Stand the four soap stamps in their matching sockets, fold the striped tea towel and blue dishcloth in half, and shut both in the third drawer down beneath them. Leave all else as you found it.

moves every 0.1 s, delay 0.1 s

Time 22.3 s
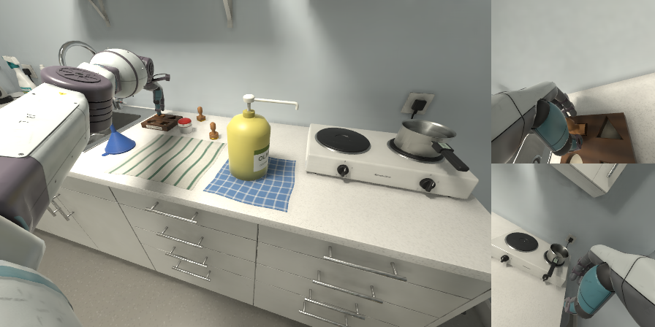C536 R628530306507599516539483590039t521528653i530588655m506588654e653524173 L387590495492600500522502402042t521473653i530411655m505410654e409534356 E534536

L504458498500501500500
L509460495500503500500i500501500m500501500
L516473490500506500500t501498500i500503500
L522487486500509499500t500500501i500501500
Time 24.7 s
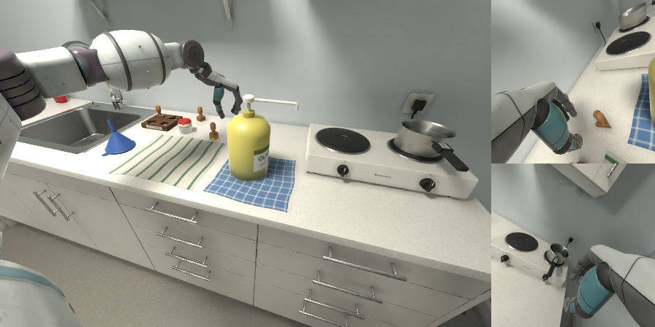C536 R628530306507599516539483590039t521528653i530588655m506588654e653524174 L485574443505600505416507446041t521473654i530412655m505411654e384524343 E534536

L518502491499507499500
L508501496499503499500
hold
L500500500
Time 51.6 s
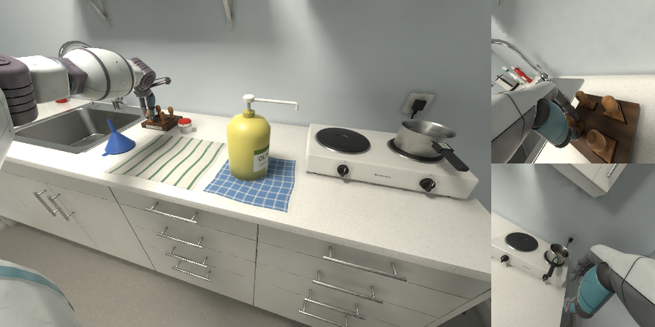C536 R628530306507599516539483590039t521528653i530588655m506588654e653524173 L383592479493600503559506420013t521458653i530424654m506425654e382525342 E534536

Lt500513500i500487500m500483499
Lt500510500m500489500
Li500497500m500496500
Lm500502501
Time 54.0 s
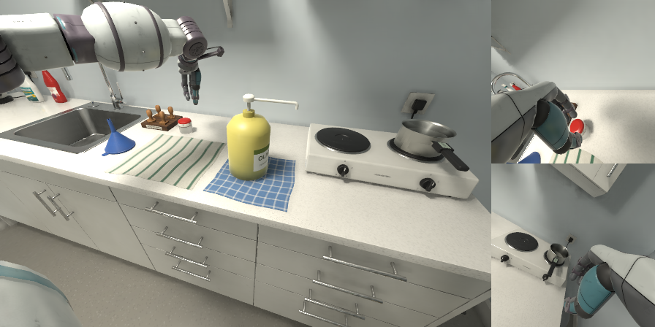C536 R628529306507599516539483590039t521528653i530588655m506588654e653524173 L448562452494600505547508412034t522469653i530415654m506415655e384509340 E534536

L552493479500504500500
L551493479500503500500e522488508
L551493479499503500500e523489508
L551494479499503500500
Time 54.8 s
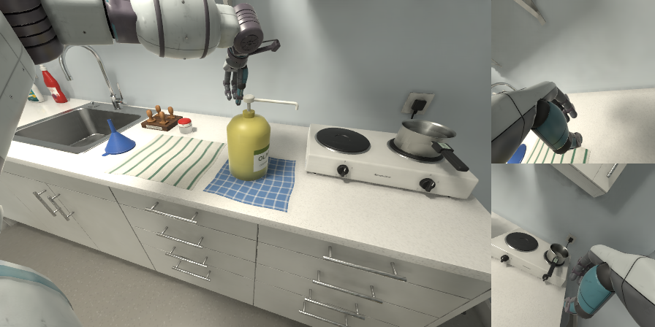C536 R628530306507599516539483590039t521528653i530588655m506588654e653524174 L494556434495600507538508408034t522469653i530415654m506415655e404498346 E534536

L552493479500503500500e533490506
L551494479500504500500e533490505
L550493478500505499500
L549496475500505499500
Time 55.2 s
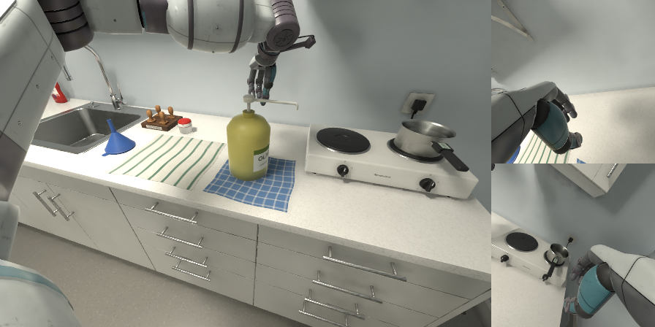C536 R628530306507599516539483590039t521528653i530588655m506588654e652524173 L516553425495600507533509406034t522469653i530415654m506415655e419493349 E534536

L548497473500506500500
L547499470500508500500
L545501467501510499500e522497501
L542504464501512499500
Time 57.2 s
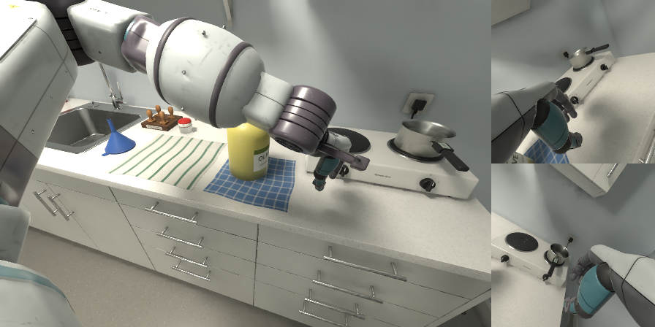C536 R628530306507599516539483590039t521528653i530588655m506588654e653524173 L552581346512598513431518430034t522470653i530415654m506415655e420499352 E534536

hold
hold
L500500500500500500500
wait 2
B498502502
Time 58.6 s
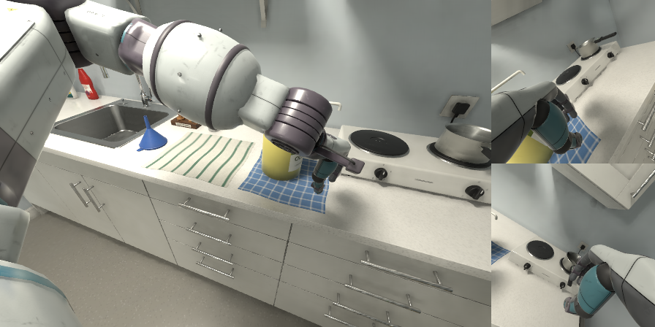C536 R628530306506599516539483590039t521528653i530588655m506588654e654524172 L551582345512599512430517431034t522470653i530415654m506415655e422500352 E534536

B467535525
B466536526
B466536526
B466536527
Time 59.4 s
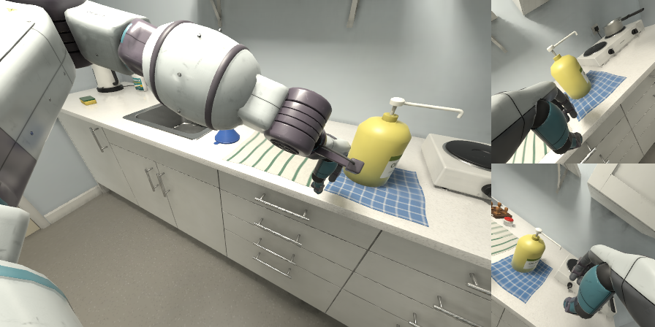C536 R628529306507599515539483590039t521528653i530588655m506588654e655524172 L552582345512598512430517431034t522470653i530415654m506415655e423500352 E534536

B474529521
B477525518
B480521515
B484517512
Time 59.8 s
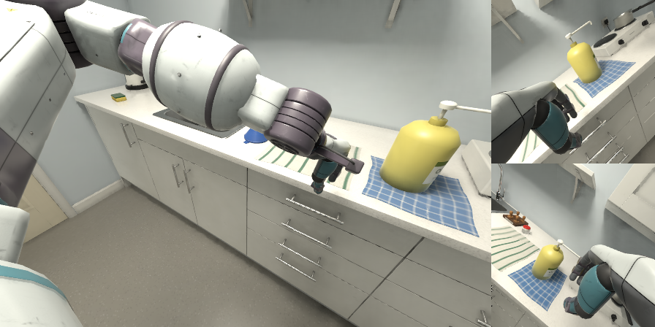C536 R628529306507599515539483590039t521528653i530588655m506588654e654524173 L552582345512598512430517431034t522470653i530415654m506415655e422500352 E534536

B488513509
B493508506
hold
hold
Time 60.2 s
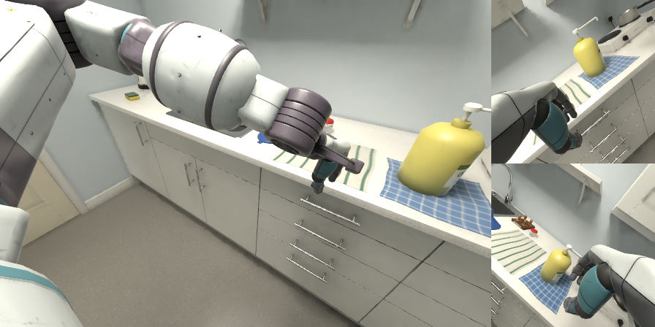C536 R628529306507599516539483590039t521528653i530588655m506588654e653524174 L552582345513598512430518431034t522470653i530415654m506415655e420500352 E534536

hold
hold
hold
hold
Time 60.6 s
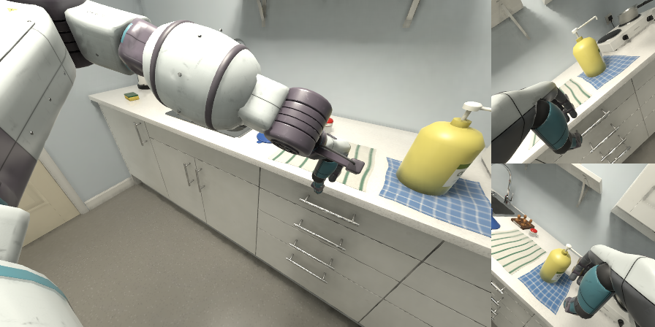C536 R628530306507599516539483590039t521528653i530588655m506588654e652524173 L551582345512599512430517431034t522470653i530415654m506415655e419500352 E534536

hold
hold
hold
hold
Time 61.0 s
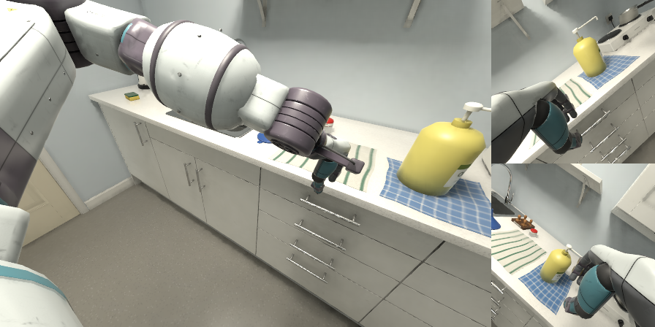C536 R628530306507599516539483590039t521528653i530588655m506588654e652524173 L552582345512599512430517431034t522470653i530415654m506415655e419500352 E534536

E499500
E483505
E455514
E422524
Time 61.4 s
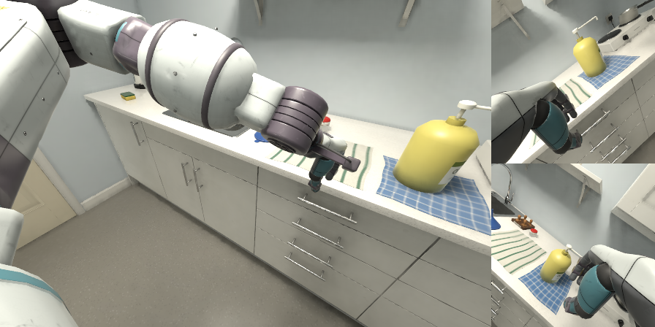C536 R625529311506599516536483592039t521528653i530588655m506588654e654524179 L548582346512598513432517428034t522470653i530415654m506415655e415500349 E532536

E399531
E394532
E410527
E443517
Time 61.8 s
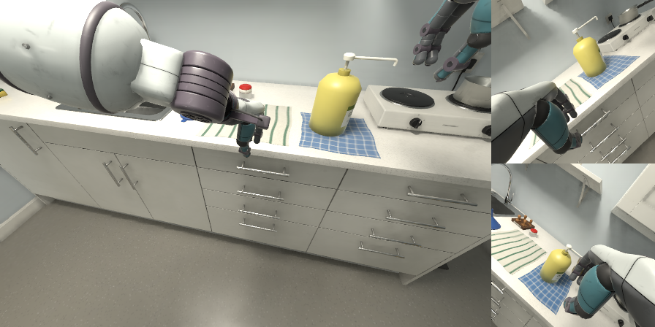C544 R582527355499599517497483598039t521528653i530588655m506588654e661521245 L497579357506599516466517407034t522470653i530415654m506415655e374497306 E508544

hold
hold
hold
hold
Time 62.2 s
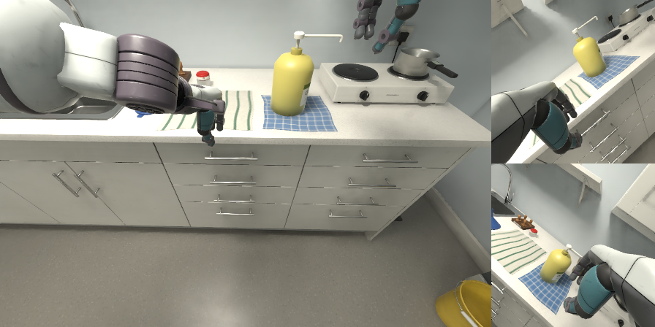C546 R564526365497599517483483597039t521528653i530588655m506588654e658520268 L479578355503599517480517404034t522470653i530415654m506415655e364496288 E500546

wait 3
L499500500
L496501501500499500500
L491501502501498500500e496499495
L486502504501498500500e492498491
L481502504501497500500e490498488
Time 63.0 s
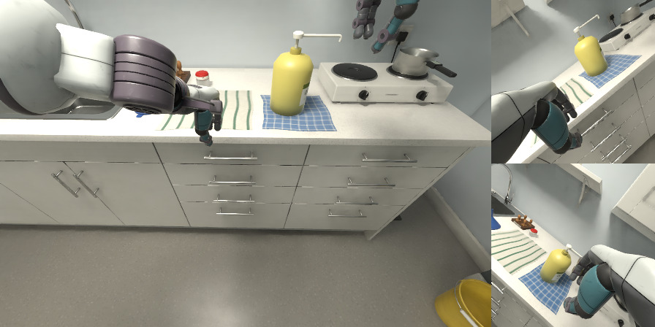C546 R564526366497599517483483597039t521528653i530588655m506588654e657520268 L477578356503598517481518403034t522470653i530415654m506415655e363496287 E500546

L476503505501496500500e489498486
L472504505501496499500e488500483
L469505505502495499500e485499480
L465507504502494499500e484500478
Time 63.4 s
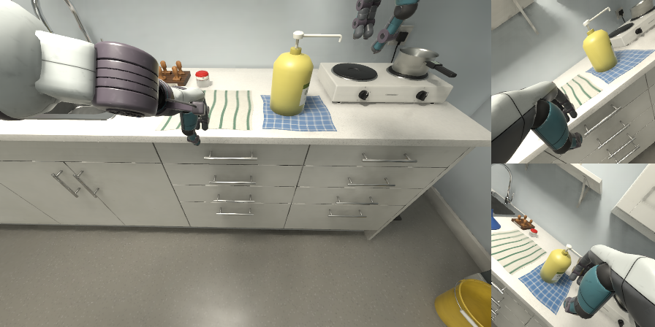C546 R564526366497599517483483597039t521528653i530588655m506588654e657520268 L467580358503598519486519403034t522470653i530415654m506415655e358496280 E500546

L461507503502493499500e482501475
L459508501502493499500e481502473
L457510499502493498500e480505470
L456512497501493497500e480507468
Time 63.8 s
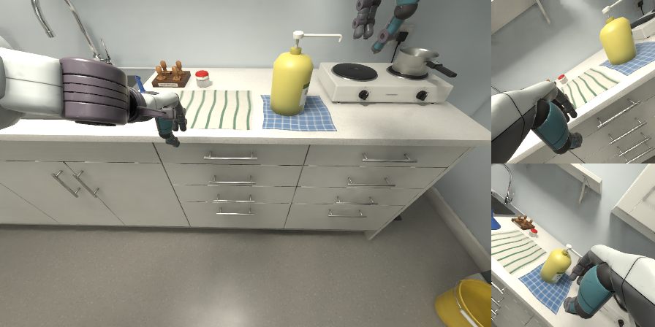C546 R564526366497599517483483597039t521528653i530588655m506588654e658520268 L450583359503597522496522403034t522470653i530415654m506415655e351497270 E500546

L456514495501493497500e480509467
L457516493501493496500e480513466
L459519490501492495500e481516466
L462521487501493494500e482519465
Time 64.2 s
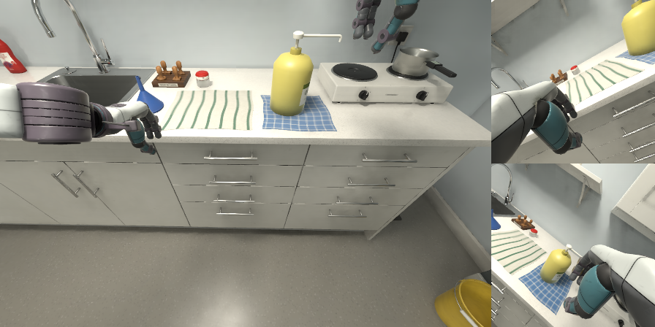C546 R564526366497599517483483597039t521528653i530588655m506588654e658520268 L431589357506597525507524403034t522470653i530415654m506415655e341501255 E500546

L466524484500493494500e482523465
L471527481500494493500e484526465
L477530480500495492500e485530466
L484531480500496491500e487533468
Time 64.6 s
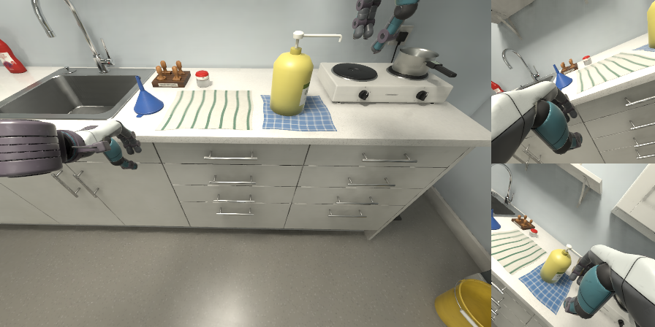C546 R564526366497599517483483597039t521528653i530588655m506588654e658520268 L416599351513596526519524405034t522470653i530415654m506415655e334511239 E500546

L488532481500497492500e490534472
L491532483500497494500e492538475
L494531486e494540479
L495531489501500500500e495540483
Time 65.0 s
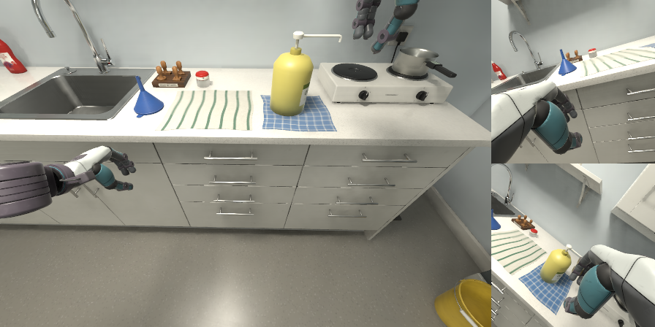C546 R564526366497599517483483597039t521528653i530588655m506588654e658520268 L411613343523593528527521406034t522470653i530415654m506415655e329527226 E500546

L497529493502501501500e498539485
Re501500500 L499528495502502503500e500539488
L502528496502503504500e503539493
L506526499502503505500e503537497
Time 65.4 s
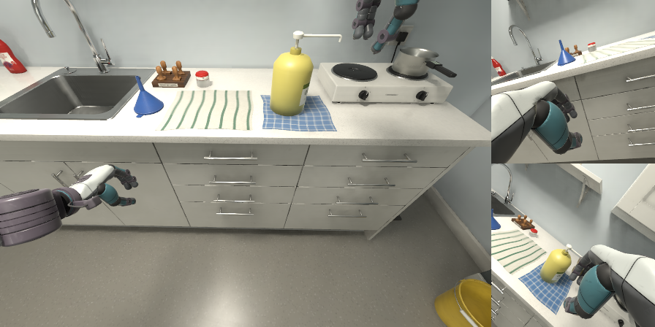C546 R564526366497599517483483597039t521528653i530588655m506588654e658520268 L409626339521593529525523406034t522470653i530415654m506415655e328544219 E500546

L510526500502504505500e505537500
L513526500501505505500e506536502
L516524501502505505500e507533505
L519522501502505505500e508532508
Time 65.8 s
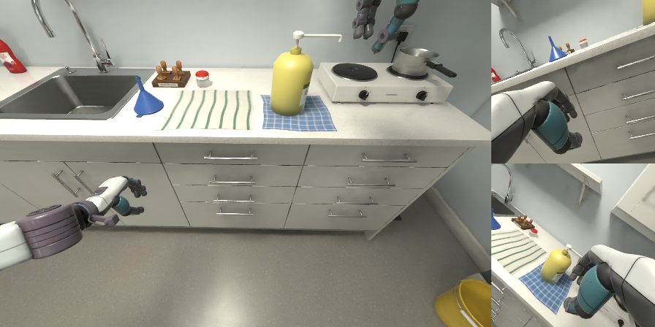C546 R564526366497599517483483597039t521528653i530588655m506588654e658519268 L413637339516594530518527405034t522470653i530415654m506415655e330560219 E500546

L522520502502506505500e508530509
L523518502502506505500e509528511
L524516503502506505500e509525512
L525514503502506504500e509523512
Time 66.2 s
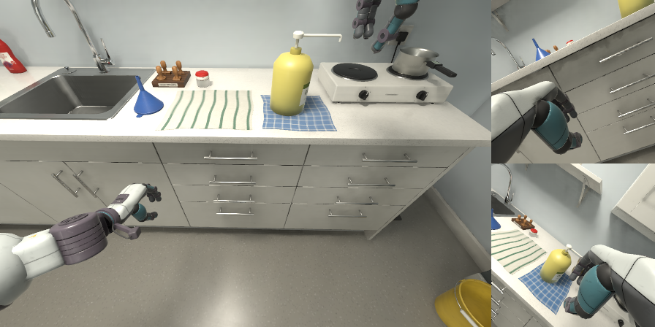C546 R564526366497599517483483597039t521528653i530588655m506588654e658519268 L421646339511594532507531405034t522470653i530415654m506415655e333573223 E500546

L524512503502506504500e509521512
L523511502502506504500e508518512
L521509502502505503500e508515512
L520508502502505503500e507513511
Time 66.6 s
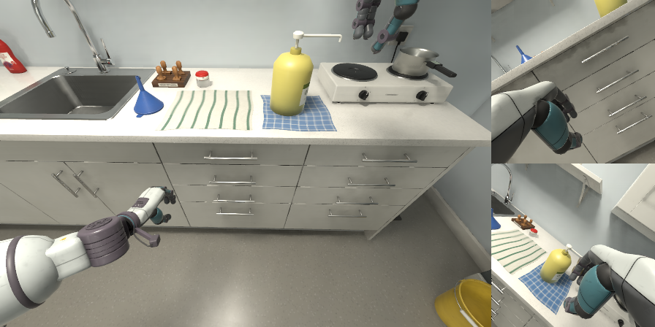C546 R564526366497599517483483597039t521528653i530588655m506588654e658519268 L432652341508594534497534406034t522470653i530415654m506415655e337583228 E500546

L518506502502505503500e507511510
L516505501502504502500e506509509
L513503501502503502500e505507508
L510503501501503501500e504506506
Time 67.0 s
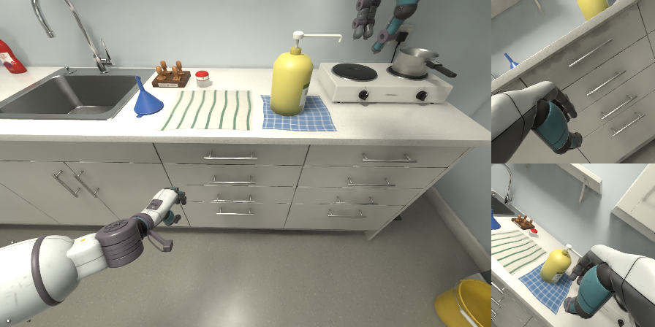C546 R564526366497599517483483597039t521528653i530588655m506588654e658519268 L439655342506593536489537408034t522470653i530415654m506415655e340588233 E500546

L507502501500502501500e503504504
L504501500e502502503
hold
hold
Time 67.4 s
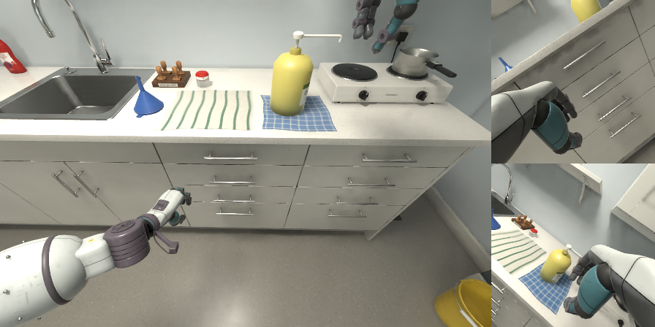C546 R564526366497599517483483597039t521528653i530588655m506588654e658519268 L443656342506593537486537408034t522470653i530415654m506415655e342590235 E500546

hold
L504504502502500500500
L509508505504499499500
L517515509507498499500
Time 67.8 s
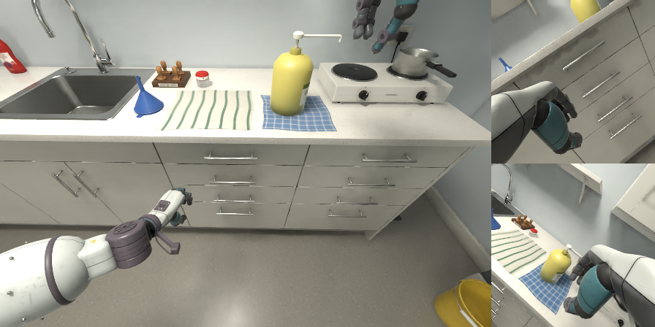C546 R564526366497599517483483597039t521528653i530588655m506588654e658519268 L444657343506592538486539409034t522470653i530415654m506415655e342591235 E500546

L525520513510497499500
L532526516513496499500e536553501
L535528518515495499500e543557500
L537530519515495499500e549557497
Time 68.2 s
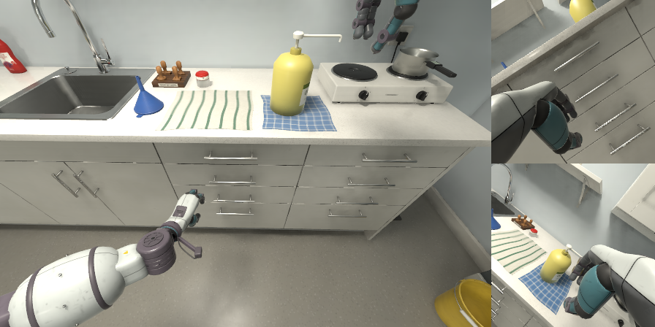C546 R564526366497599517483483597039t521528653i530588655m506588654e658519268 L455666349505585552491552415034t522470653i530415654m506415655e353608235 E500546

L537531519515496499500e552553496
L536531520515496499500e553547499
L532533522513496499500e552540504
L524534528510497499500e546529510
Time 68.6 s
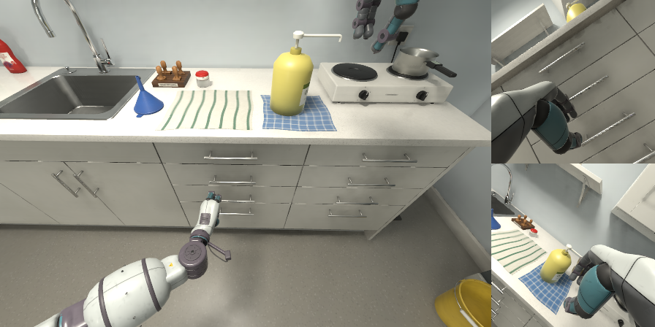C546 R564526366497599517483483597039t521528653i530588655m506588654e658519268 L470679358502573569497569428034t522470653i530415654m506415655e374630235 E500546

L516534533507498499500e538520516
L508531533e529512519
L503528530t500498500i500501500m500502500e522507519
L500521524t500495500i500504500m500505500
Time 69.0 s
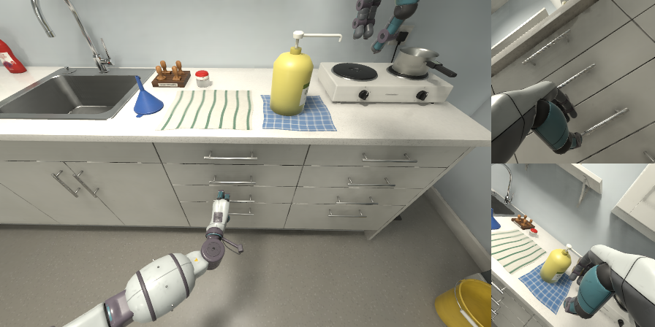C546 R564526366497599517483483597039t521528653i530588655m506588654e657519268 L476693372501567575499575433034t522470653i530415654m506415655e391640241 E500546

L500516518m500505500
L500511514t500496500i500505500m500505500
L500508510t500496500i500505500m500505500
L499505505i500505500m500505500
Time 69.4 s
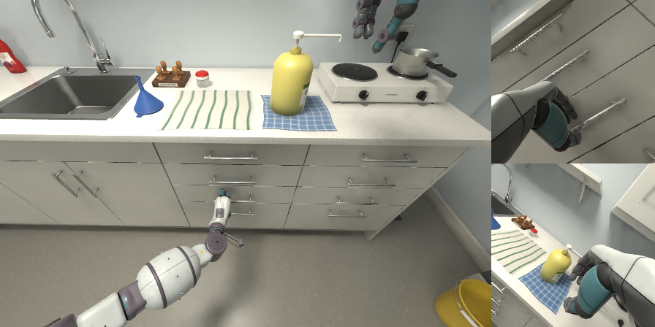C546 R564526366497599517483483597039t521528653i530588655m506588654e658519268 L476700379501567574499574433024t522465653i530420655m506420655e397642247 E500546

Lt500496500i500505500m500505500
Lt499502500i500505500m500505500
Li500505500m500505500
L500499501i500505500m500505500
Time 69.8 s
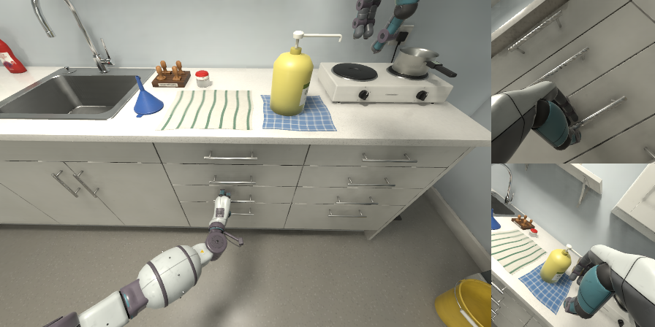C546 R564526366497599517483483597039t521528653i530588655m506588654e658519268 L476701380501567574499574433017t522463653i530426655m506427655e398642247 E500546

Lt500501500i500505500m500505500
Li500505500m500505500
Li500505500m500505500
Lt500495499i500502499m500501499
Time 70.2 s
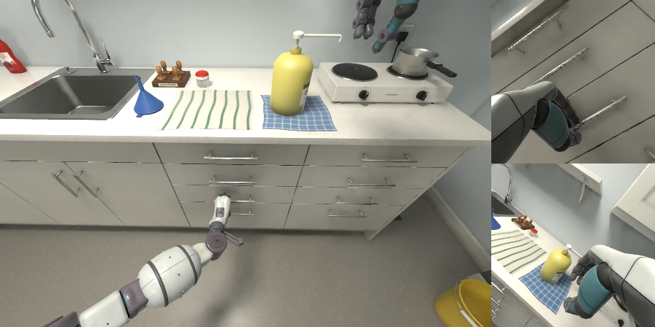C546 R564526366497599517483483597039t521528653i530588655m506588654e658519268 L476700380501567574499574433012t521465653i530432655m506433655e398642247 E500546

Lt501482496i500509496m500505497
Lt503470490i499517492m501509495
Lt504463486i499522490m501512494
Lt504465486
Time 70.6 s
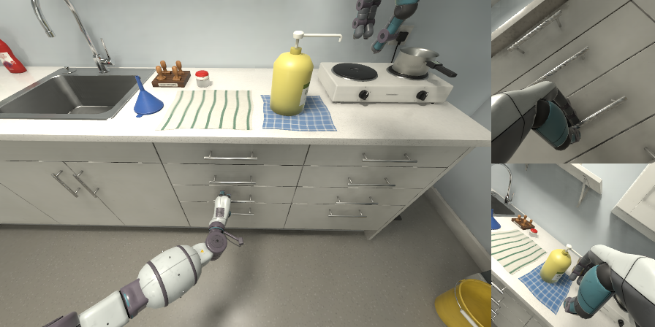C546 R564526366497599517483483597039t521528653i530588655m506588654e658519268 L476701380501567574499574433006t521461653i530435654m506434654e398642247 E500546

Lt504465486i500522490m501513494
hold
L500498500
hold
hold
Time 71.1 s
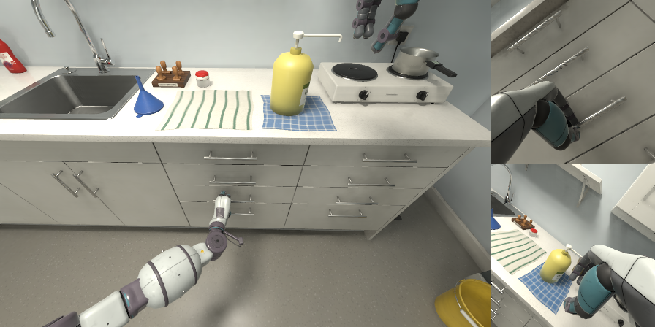C546 R564526366497599517483483597039t521528653i530588655m506588654e658519268 L476700380501567574499574433005t521461653i527436654m507435654e398642247 E500546

L499499494
L499499487
L499499478
L499499468499500500500e486499482
L499499456497500500500e481497475
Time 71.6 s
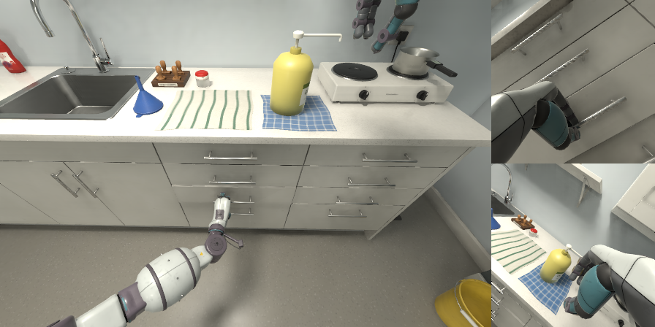C546 R564526366497599517483483597039t521528653i530588655m506588654e657519267 L476700376501567575499575433006t521460653i527435654m507434655e397642244 E500546

L498498449496500500500e480497470
L498499446495500500500e480497467
L498499445495500500500e480496468
L498499445495500500500e482494468
